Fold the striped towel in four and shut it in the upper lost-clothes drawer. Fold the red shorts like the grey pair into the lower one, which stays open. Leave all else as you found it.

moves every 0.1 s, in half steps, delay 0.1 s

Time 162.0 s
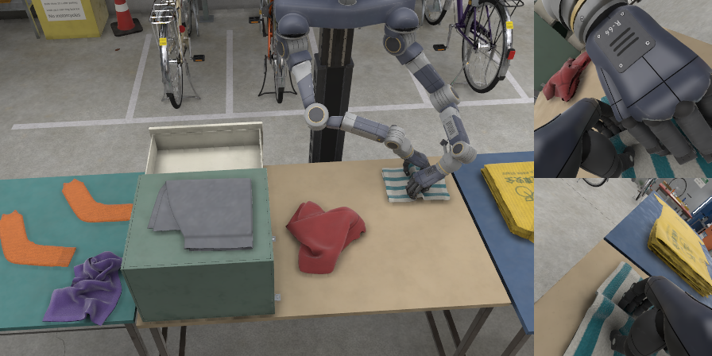C545 R642843589500600500600500506030t515530622i521573624m504577624r488578621l472580609e543783607 L643843564499600499600501506020t517462620i521430624m504425624r488422622l472420609e673787638

Rt500497502i500497500r500495500l500495500 Lt500504502i500505500m500504501r500507500l500507500
Rt500491502i500502500m500502501r500501500l500501500 Lt499510503i500498501m500499501r500499500l500499500
Rt500486502i500507501m500505501r500506500l500506500 Lt499517503i500492501m500493501r500492500l500492500
Rt500485502i500508501m500506501r500507500l500507500 Lt499519503i500490501m500492501r500491500l500490500
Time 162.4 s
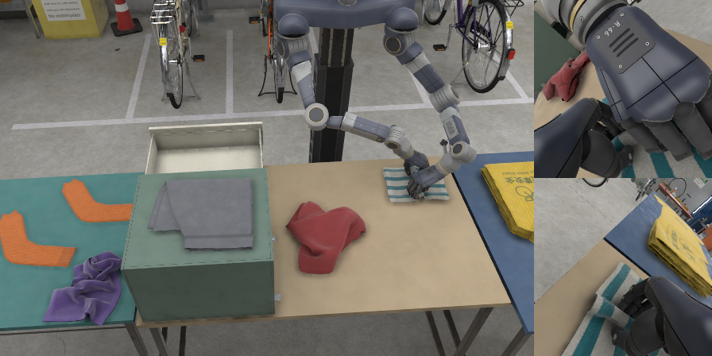C545 R643843589500600500600500506026t515531623i521570624m504572624r488572621l473573609e543783607 L642843564499600499600501506019t516466622i521432624m504430624r488430622l472429609e673787638

Rt500486501i501508501m500506501 Lt499517502i500489501m500492501
Rt500489501i501507500 Lt500513501i500491501m499494501
Ri501506500m500504501 Lt500510500m499495501
Rt500494500 Li500496500
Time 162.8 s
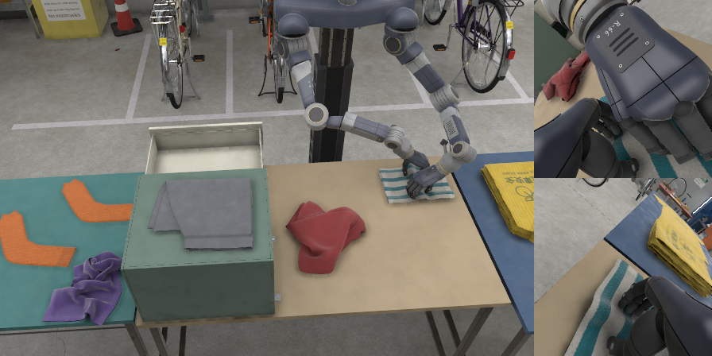C545 R642843589500600500600500506046t515516624i521577625m504577625r488578621l473580609e543783607 L643843564500600499600500506046t514484624i521422625m504423625r488422622l472419609e673787638

Rt500506500i500498500m500500501r500494500l500495500 Lt501493500i500502500m500500501r500505500l500506500
Rt501521497i499490499m500495499 Lt502477497i500510499m500505499
Rt503537491i499482497m500491498 Lt503461490i500519497m500509498
Rt505543484i499477495m500488497l500497500 Lt504456483i499523494m500512497
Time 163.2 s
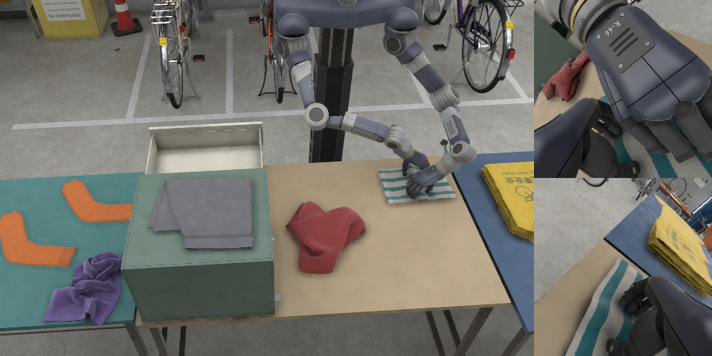C545 R643842589500600500600500506044t515518624i521577625m504577625r488574621l473576609e543783607 L643843564500600499600501506044t515482624i521423625m504422625r488425622l472424609e673787638

Rt504528488i500482495m500489498r500495500l500495500 Lt503471488i499518495m500511498r500505500l500504500
Rt501510497i500489498m500493500r500493500l500493500 Lt501491498i500510498m500507500r500507500l500507500
Rt501506498i500491498m500496500r500495500 Lt501495499i500509498r500505500l500505500
Rt500495502i500497500m500500501r500500501l500499500 Lt499506503i500503500m500501501r500501500l500501500
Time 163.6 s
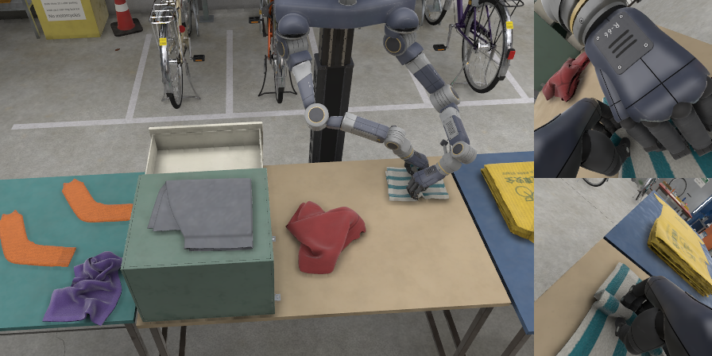C545 R642843589500600500600500506008t516543619i520565624m504566624r488568621l473570609e543783607 L643843565499600499600501506006t517454618i521435624m504432624r488431622l472430609e673787638

Rt499483505i500504501m500504501r500504500l500504500 Lt498519505i500496501m500497501r500497500l500496500
Rt499480505i501506501m500505501r500505500l500505500 Lt498523505i500493501m500496501r500496500l501495500
Rt499481504i501508502m500506502l500504500 Lt499522504i500492501m500495501
Rt499485502i501507502m500505502 Lt499516503m500495502
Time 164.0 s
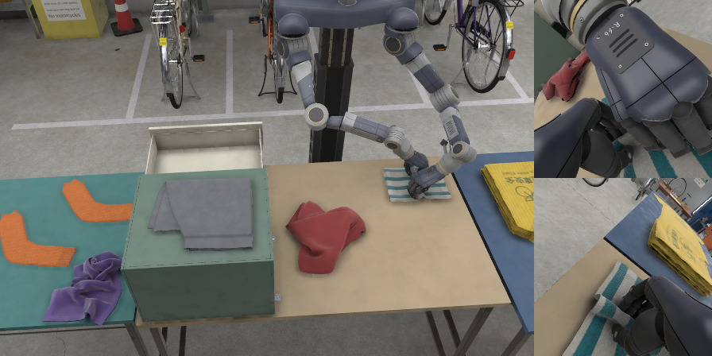C545 R642843589500600500600500506021t516531623i521567624m504568624r488570622l473572609e543783607 L643843564500600499600500506021t515468622i521433624m504432624r488430622l472427609e673787638

Rt499488501i500506501 Lt500512502i500495502
Rm500503501 Lm500497501
Rt501506500i500498500m500499500r500493500l500494500 Lt501493499i500501500m500501500r500505500l500505500
Rt502521496i500490498m500496499 Lt502476495i500509498m500505499
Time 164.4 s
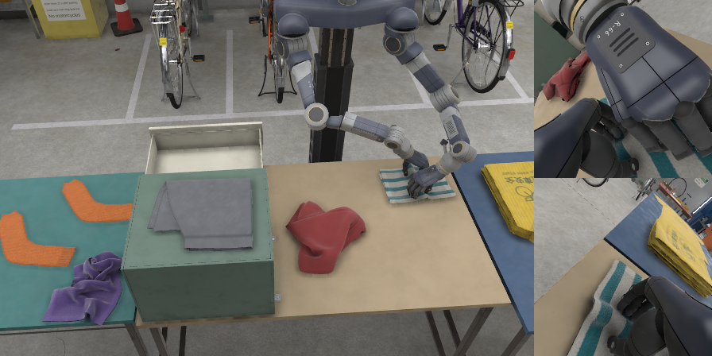C545 R642842589500600500600500506039t514518624i521572625m504572625r488572622l473574609e543783607 L643842564500600499600500506040t515483625i521428626m504428625r488428622l473426609e674787638

Rt504537489i500482495m500491497 Lt503463489i500516496m500509498
Rt505542482i499478493m500489496 Lt504465487i500517495m500510497l500502500
Rt503528487m500491498r500498500l500497500 L499504502t503475488i500515495m500510497r500503500l500504500
Rt502517493i499487497m500494500r500497500l500496500 Lt501487495i499510497m500507499r500504500l500505500
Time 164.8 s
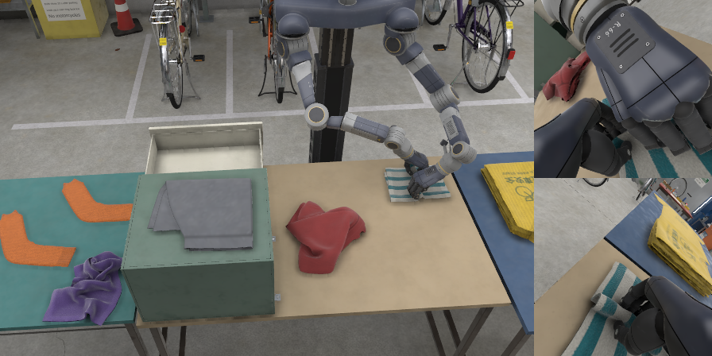C545 R642843589500600500600500506008t516541620i521563623m504565623r488565621l473568609e543783607 L643843564500600499600500506006t517457619i521437624m504435624r488433622l473431609e673787638

Rt502517493m501494499r500497500l500496500 Lt501489496r500504500l500505500
Rt502513495i500488497m501495499r500496500l500496500 Lt501492497i499508498r500504500l500504500
Ri500488497m501494499r500496500l500496500 Lt501489495i500511497m501506498r500504500l500503500
Rt501511496i500489497m500495499 Lt501490497i500510498m501506499
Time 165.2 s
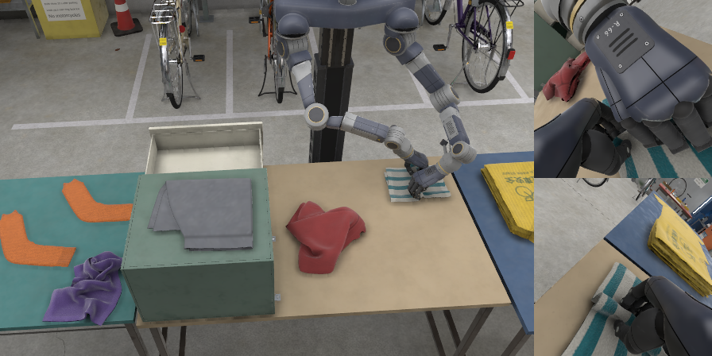C545 R642843589500600500600500506007t516541621i521562624m504563624r488562622l473563609e543783607 L643843565500600499600501506004t516457620i520437624m504437624r488438622l473437609e673787638

Rt502521491i500484495m500492498r500497500 Lt503480490i500516494m501509497
Rt503525488i499482493m500492497r500497500l500499500 Lt503474486i499519493m500510497r500502499l500501500
Rt504531483i499478491m501490496 Lt504471483i499522491m500512495r500503499l500502500
Rt504532481i499477490m501489495r500497499l500498500
R497506503t505533481i499476490m501488495r500497499 Lt505470482i500523491r500503500l500502500
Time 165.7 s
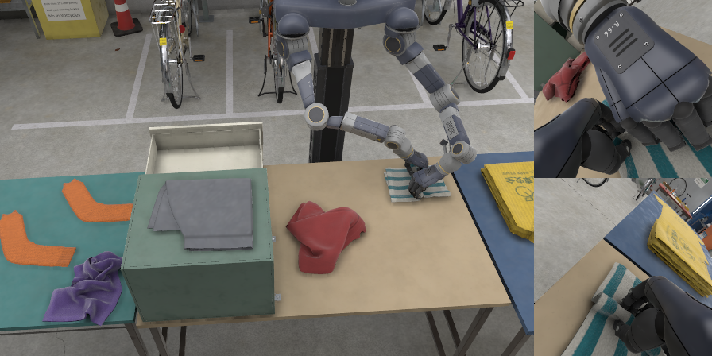C545 R642843589500600500600500506006t516541621i521562625m504562624r488560622l473560609e543783607 L642843565500600499600501506003t516456620i520437625m503439624r488440622l473439609e673787638

Lm501512495
Rr500497499 Lr500503500l500501500
Rt504533480i497475489m500488495r500496499l499499500 Lt505470481i500524490m501513495l500501500
Lt505469481l500501500
Rm500487495 Ll500501500
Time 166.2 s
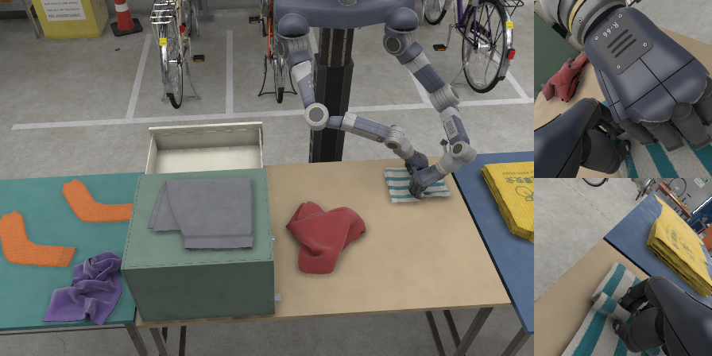C545 R642843589500600500600500506005t518542621i524561625m505562625r487559622l473558609e543783607 L642843565499600500600501506002t515456620i516438625m503440625r487442622l472441609e673787638

Rt503534480i494476490l500499500 Lr500502499
Ll500501500
Rr500496499
Rt503535479i494475489m500487494l500499500 Li504524490
hold
R497504505r501496499l500499500 L500500500
R495498505 L500494500m501513495r500502500e507492496
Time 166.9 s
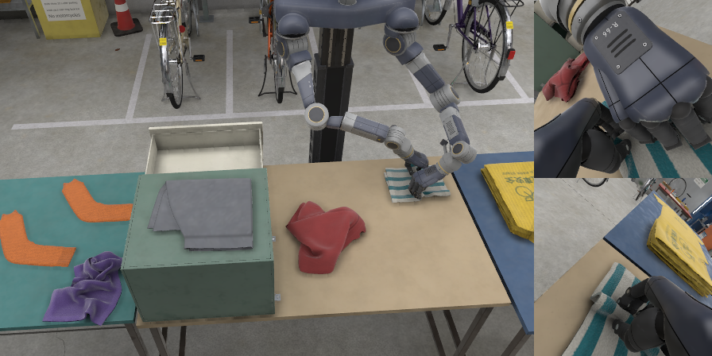C545 R643842589500600500600500506005t518541622i525561626m504561625r487558622l472557609e543783607 L643843565500600499600500506001t517455621i518438625m503440625r487443622l472443609e674787638

R495488505e498492492 L498486501t504469481
R497476505e497486488 L498476501
R499466504t503536479i494474489l500499500 L497464503i501525490r500502499l500501500
R497458505 L499456502500500500500t504468480
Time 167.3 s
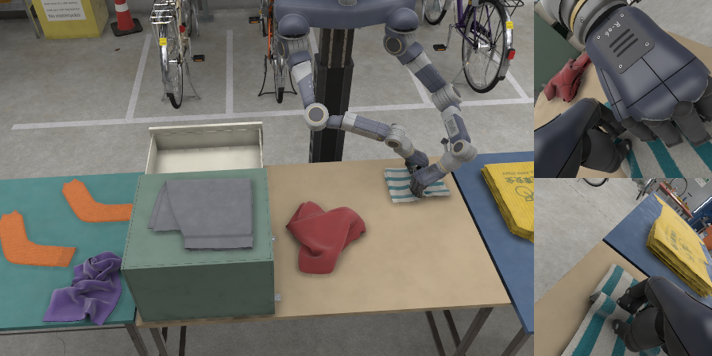C545 R642840589499600500600501506005t518541622i525561626m504561625r487557622l472556609e542781606 L643840564500600500600500506001t517455621i518438625m503441625r487444622l472443609e675786638

R497450503m500486494 L498450501i499526489m501513494
R498444501t504536478i495473488r500497499l500499500 L498446501t499467480i492524490m501511495r500502500l500501500
R498442501r500496499 L499442502i492525489l500502500
R499444502t504537477i496472487m501486494 L499442502i498528488
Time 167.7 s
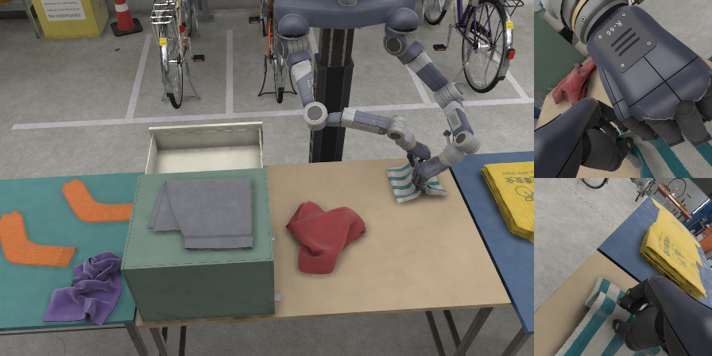C545 R642830589500600500600500506005t517541622i524561626m503560625r487556622l472555609e541778603 L643830564500600500600500506000t520454621i521437626m503445624r487446621l472444609e677783638

R499442502 L497442503t502469480m502510495
R499442502e502472485 L496442501r500501500e513474488
R498442501e502470485 L498442501e513472488
R496442501e503472487 L499442502e509474487
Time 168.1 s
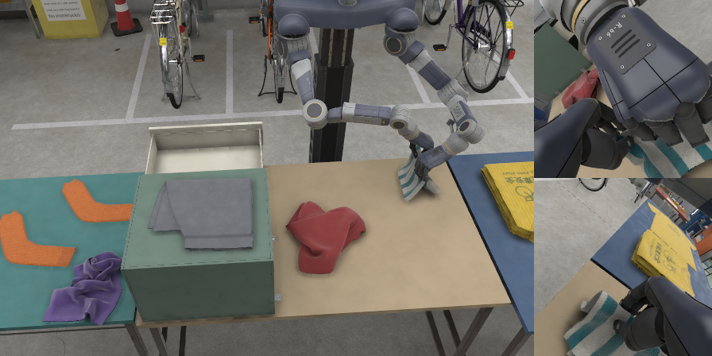C545 R642817589500600500600500506004t516541622i521561626m503559625r487554622l472555609e541773601 L643817564500600500600500506000t522453621i523437626m504446624r487447621l472445609e680779637

R497442503l500499500 L497442503e509476487
R499442502 L496444501
R499444502 L498444501
R499446502 L499446502
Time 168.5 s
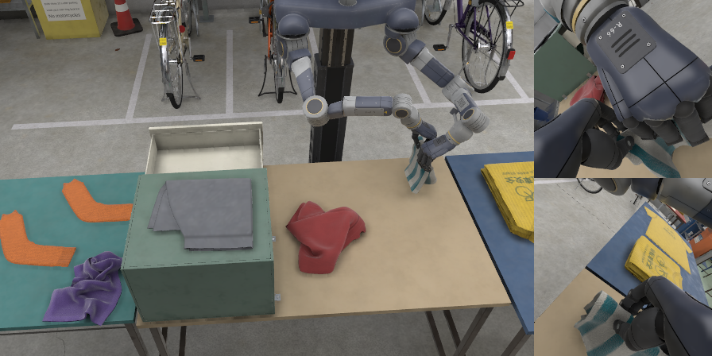C545 R642805589500600500600500506004t516541622i520561626m503559625r487554622l472554609e541768598 L643805564500600500600500506000t522453621i523437626m504446624r487448621l472445609e682774634

R499452502 L497452503
R499460502 L499460502
R497468503 L499468502
R496474501 L498474501
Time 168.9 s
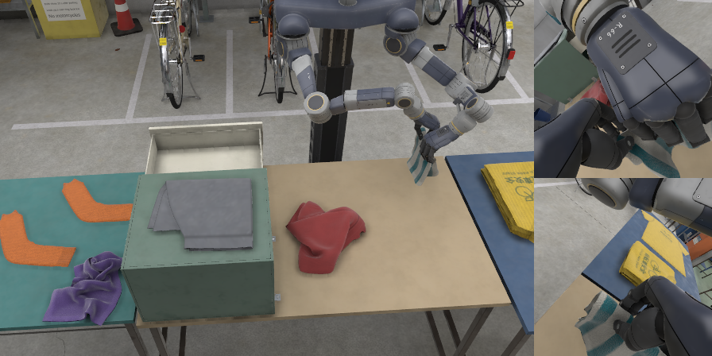C545 R642795590499600500600501506004t516541622i520561626m503559625r487554622l472554609e543763596 L643794565500600500600500506000t522453621i523437626m504446624r487448621l472445609e683770632

R496484501 L496484501
hold
R499498502 L499498502
hold
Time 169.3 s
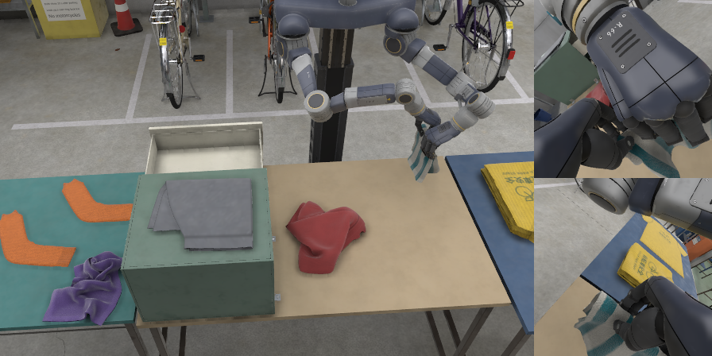C545 R642791589499600500600501506004t516541622i520561626m503559625r487554622l472554609e543761596 L643791564500600500600500506000t522453621i523437626m504446624r487448621l472445609e683768631

R499498502
hold
hold
R494498502 L494500502
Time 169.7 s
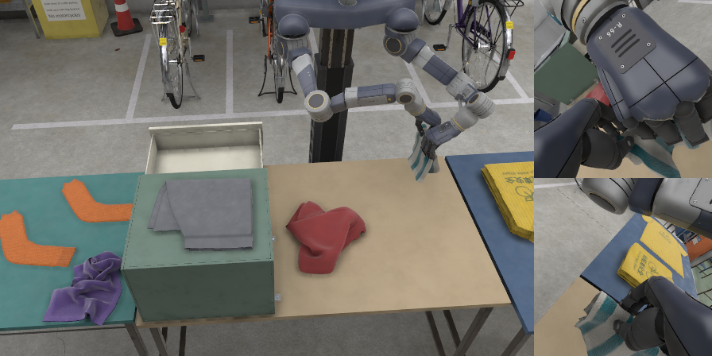C545 R642791589499600500600501506004t516541622i520561626m503559625r487554622l472554609e543761596 L643791564500600500600500506000t522453621i523437626m504446624r487448621l472445609e683768631

hold
R497498503
Re499494498
hold
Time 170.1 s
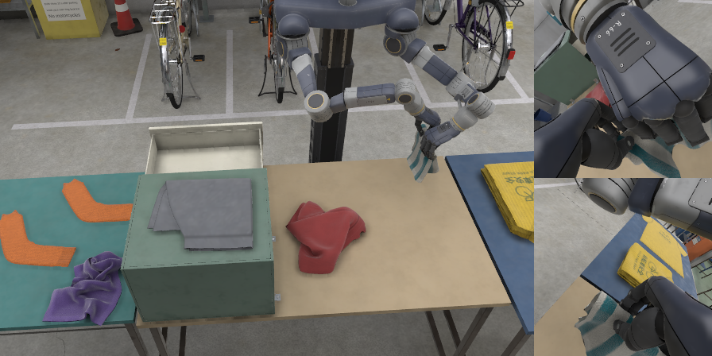C545 R642791589499600500600501506004t516541622i520561626m503559625r487554622l472554609e543761596 L642791564500600500600500506000t522453621i523437626m504446624r487448621l472445609e683768631

hold
hold
R496496501 L499496502e502490499
R498488501 L499488502e502484499
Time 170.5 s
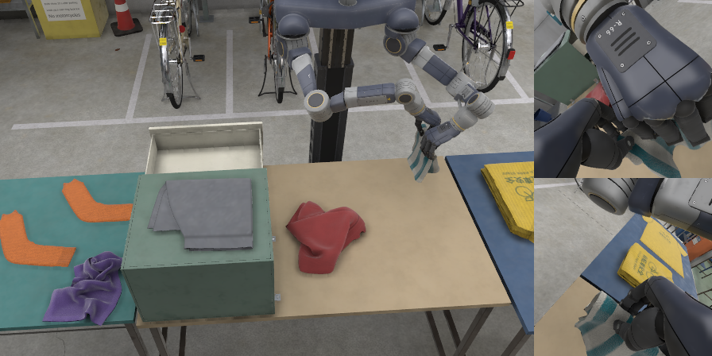C545 R642791589499600500600501506004t516541622i520561626m503559625r487554622l472554609e543761596 L642791564500600500600500506000t522453621i523437626m504446624r487448621l472445609e683768631

R499478502e502480499 L499478502e499476498
R497468505e500470500 L497468503e499468496
R497458503e500462500 L497460503e499460496
R496450501e502456499 L497450503e498456494
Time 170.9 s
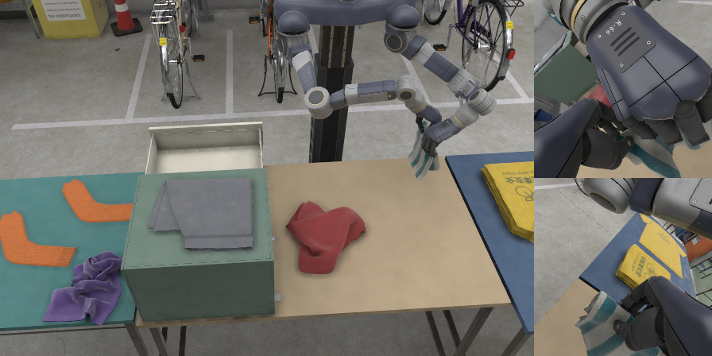C545 R642787589499600500600501506004t516541622i520561626m503559625r487554622l472554609e543756596 L643787564500600500600500506000t522453621i523437626m504446624r487448621l472445609e684763631

R499448502e504456499 L499448502e498454494
R499454502e502458501 L498454501e499456496
R499460502e501460502 L496460501e497458497
R497458503e500458500 L497456503e497456497
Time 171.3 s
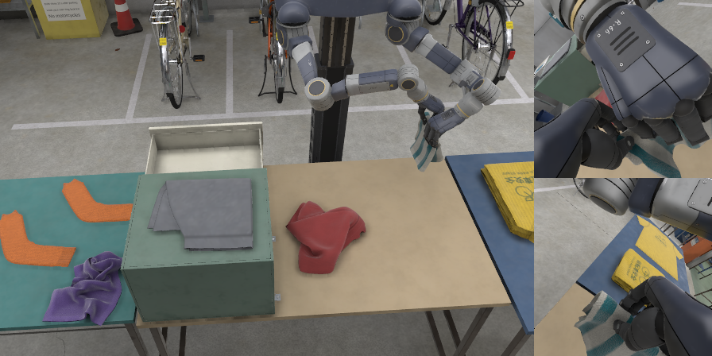C545 R642776589499600500600500506004t516541622i520561626m503559625r487554622l472554609e543747595 L643776564500600500600500506000t522453621i523437626m504446624r487448621l472445609e684753631

R497456503e500456500 L497454503e499456498
R497454503e502458499 L497456503e499456496
R499458502e502460499 L497460503e499460498
R499462502e502462499 L499462502e499462496
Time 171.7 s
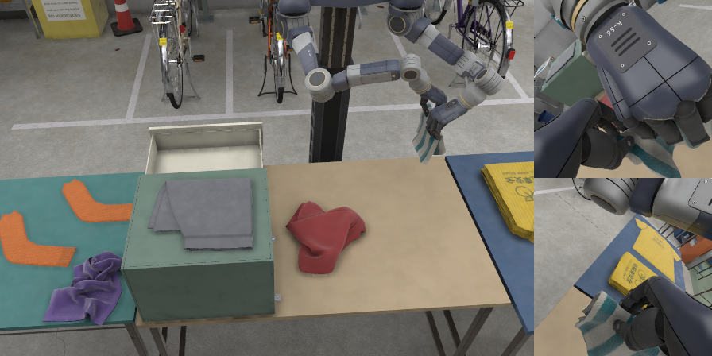C545 R642767589499600500600501506004t516541622i520561626m503559625r487554622l472554609e543737595 L642767564500600500600500506000t522453621i523437626m504446624r487448621l472445609e684744631

R496464501e501466502 L499464502e497464497
R496460501e501462502 L499460502e497460497
R497456503e500458500 L497456503e499456496
R497460503e500460500 L497460503e499458496
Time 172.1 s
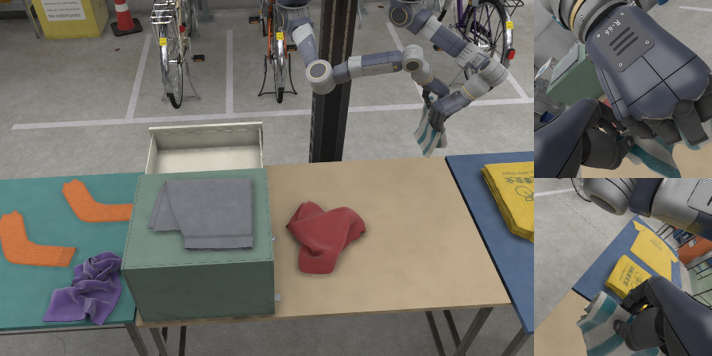C545 R642758589499600500600501506004t516541622i520561626m503559625r487554622l472554609e543729596 L643758564500600500600500506000t522453621i523437626m504446624r487448621l472445609e684736631

R497460503e502460499 L497460503e499460496
R499462502e502462501 L499462502e499462496
R499460502e502462501 L498460501e499460496
R497462503e501464502 L496462501e497460497
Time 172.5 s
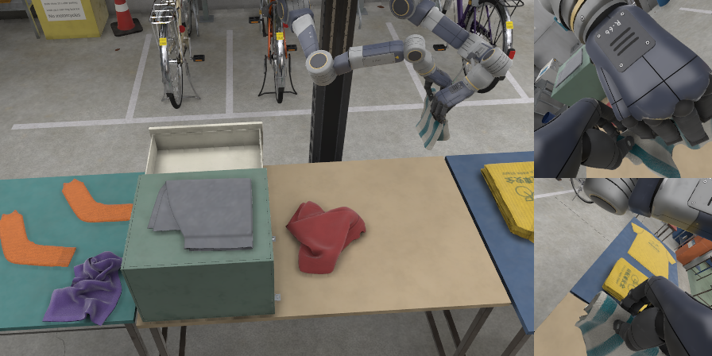C545 R642750589499600500600501506004t516541622i520561626m503559625r487554622l472554609e543720595 L643750564500600500600500506000t522453621i523437626m504446624r487448621l472445609e684727631

R497464503e501462502 L497464503e498460499
R497468503e499462502 L497468503e498462501
R497478503e500474500 L497478503e498474499
R497488503 L497490503
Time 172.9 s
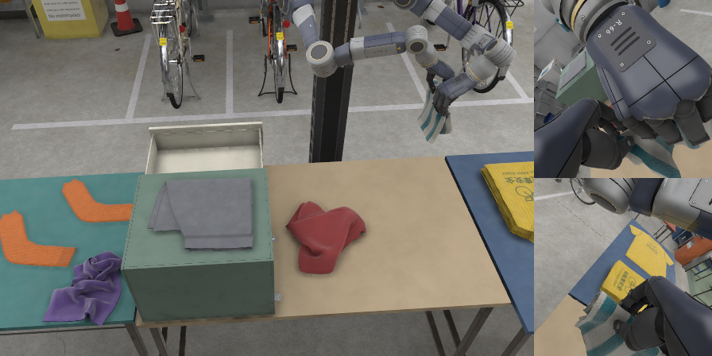C545 R642741589500600500600500506004t516541622i520561626m503559625r487554622l472554609e543711596 L642742564500600500600500506000t522453621i523437626m504446624r487448621l472445609e683718632

L499496502
R498496501
hold
L497496503
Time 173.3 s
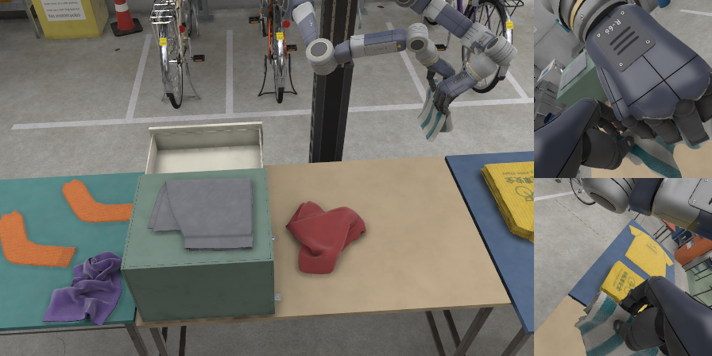C545 R642741589499600500600501506004t516541622i520561626m503559625r487554622l472554609e543711596 L643741564500600500600500506000t522453621i523437626m504446624r487448621l472445609e684718632

hold
B500499500
B500495500
B500487500
